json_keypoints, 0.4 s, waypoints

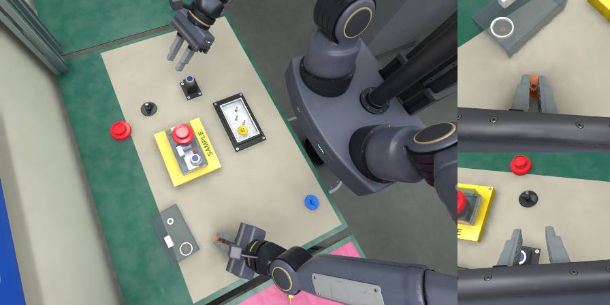R 473 -319 119, 65 16 -74, 23 -97 -1, 32. L 549 166 21, 46 -44 -77, -70 -72 0, 10. Camera 562 127 687, -19 -24 -95, -91 42 7
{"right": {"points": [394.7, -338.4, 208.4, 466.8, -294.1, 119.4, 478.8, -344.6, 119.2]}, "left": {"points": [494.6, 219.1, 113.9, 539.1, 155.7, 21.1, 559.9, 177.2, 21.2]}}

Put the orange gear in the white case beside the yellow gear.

{"right": {"points": [394.7, -337.9, 208.7, 466.8, -293.6, 119.7, 478.8, -344.1, 119.5]}, "left": {"points": [480.4, 198.6, 135.4, 525.0, 136.1, 42.7, 539.7, 149.6, 42.7]}}
